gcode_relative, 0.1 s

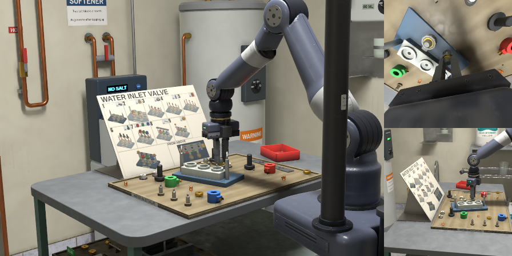R 517 134 71, 0 0 -100, 0 -100 0, 15. Base. Camera -988 910 501, 90 -40 -19, -41 -91 -2

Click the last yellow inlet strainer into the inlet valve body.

G91 G1 X0.4 Y-0.3 Z-2.4 A0.0 B0.0 C0.0 S7.2
